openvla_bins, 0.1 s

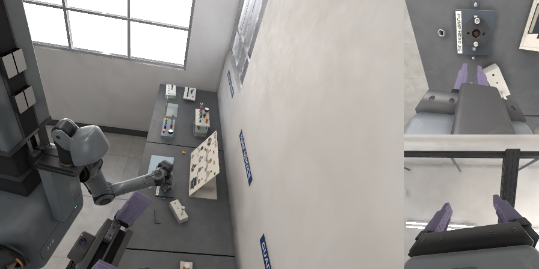R -103 130 342, 53 -62 -58, 19 -58 80, 94. L -235 326 1595, -16 68 72, 97 23 0, 20. Base. Camera 1398, 17 -77 -62

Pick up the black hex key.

128 128 128 128 128 128 255 124 147 117 141 123 123 56 128 128 128
